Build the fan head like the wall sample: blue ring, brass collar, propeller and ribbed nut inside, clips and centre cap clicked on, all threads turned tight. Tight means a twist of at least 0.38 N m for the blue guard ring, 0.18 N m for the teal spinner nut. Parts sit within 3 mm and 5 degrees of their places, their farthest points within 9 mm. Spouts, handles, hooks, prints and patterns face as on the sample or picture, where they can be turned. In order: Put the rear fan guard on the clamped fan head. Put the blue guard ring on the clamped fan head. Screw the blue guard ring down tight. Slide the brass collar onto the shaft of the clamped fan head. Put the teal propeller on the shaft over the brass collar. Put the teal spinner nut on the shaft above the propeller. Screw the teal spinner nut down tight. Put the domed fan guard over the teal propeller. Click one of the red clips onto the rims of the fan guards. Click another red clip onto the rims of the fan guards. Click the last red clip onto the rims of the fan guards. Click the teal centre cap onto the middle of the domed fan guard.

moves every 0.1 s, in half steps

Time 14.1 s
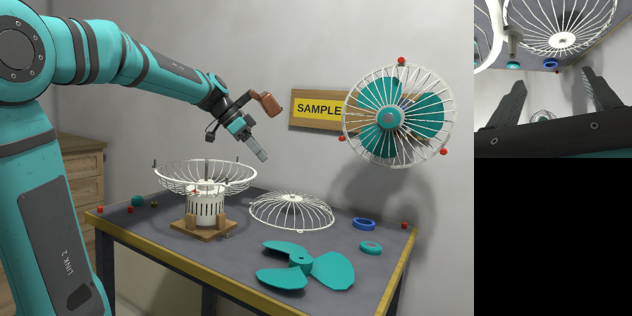C512 R524545465569571491508505600072

R630548505502536491500
R629550503499536490500
R627554501498534492500
R626556499496534493500
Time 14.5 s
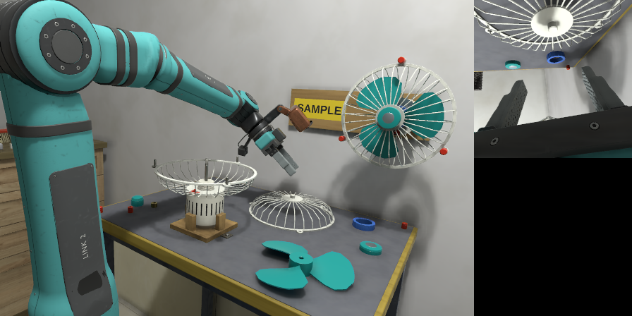C512 R546554466569569476528505596072

R624556498497534495500
R623558494497536495500
R620562491497538497500
R612566485499540498500
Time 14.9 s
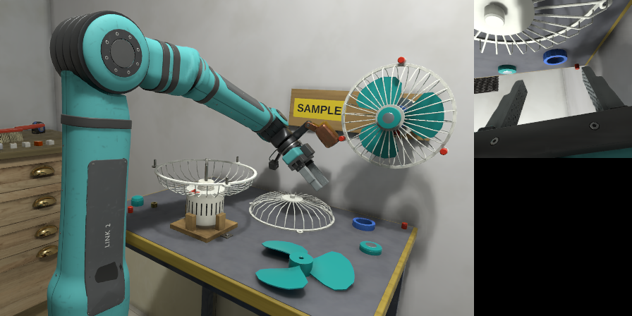C512 R567564466563567461548505588072

R600568477501542498500
R583568471506544498500
R568564469508546498500
R550556472508542500500
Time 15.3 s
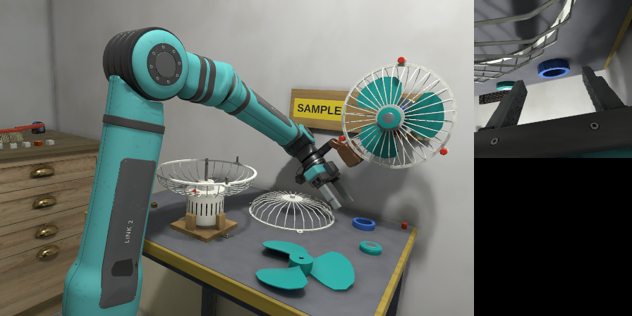C512 R581576461552568449569502573072

R535542476506534500500
R520528482504522499500
R510512489502512499500
hold
